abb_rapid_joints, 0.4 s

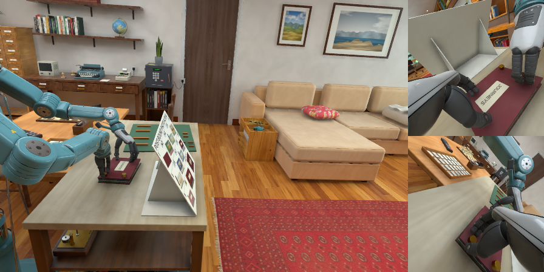R joints 48 39 -68 97 64 -48 -17, 443 -103 841, 0 0 -100, 41 91 0, 25, tips 16 27 125, 24 68 125, 6 67 125. L joints 49 2 -36 48 63 -58 -30, 551 -7 842, -21 -27 -94, -66 74 -7, 56, tips 19 -12 124, 21 -83 125, 5 -83 125. Torso joints 359. Base. Camera 293 -1109 1388, 49 79 -36, 86 -51 6
T_ROB_R: MoveAbsJ [47.9,39.0,-68.1,97.1,63.8,-48.4,-17.0], vmax, fine, tool0;
T_ROB_R: g_MoveTo 25.5;
T_ROB_R: Set_thumb [15.6,26.8,124.6];
T_ROB_R: Set_index [23.5,67.6,125.2];
T_ROB_R: Set_middle [6.3,67.1,125.3];
T_ROB_L: MoveAbsJ [49.1,2.3,-36.1,48.4,62.7,-57.7,-29.9], vmax, fine, tool0;
T_ROB_L: g_MoveTo 55.8;
T_ROB_L: Set_thumb [18.5,-12.4,124.0];
T_ROB_L: Set_index [21.2,-83.4,125.5];
T_ROB_L: Set_middle [5.1,-83.1,125.0];
Set_torso [359.0];
Set_base [0.0,0.0,0.0];

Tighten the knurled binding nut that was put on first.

T_ROB_R: MoveAbsJ [48.0,38.9,-68.1,96.7,64.2,-48.3,-17.4], vmax, fine, tool0;
T_ROB_R: g_MoveTo 11.5;
T_ROB_R: Set_thumb [15.1,33.8,124.6];
T_ROB_R: Set_index [23.5,60.7,125.2];
T_ROB_R: Set_middle [6.3,58.7,125.4];
T_ROB_L: MoveAbsJ [49.0,2.2,-36.1,47.4,62.8,-57.5,-30.7], vmax, fine, tool0;
T_ROB_L: g_MoveTo 58.6;
T_ROB_L: Set_thumb [15.3,-10.0,124.1];
T_ROB_L: Set_index [21.1,-83.6,125.5];
T_ROB_L: Set_middle [4.5,-83.3,124.9];
Set_base [-0.1,-0.1,0.0];
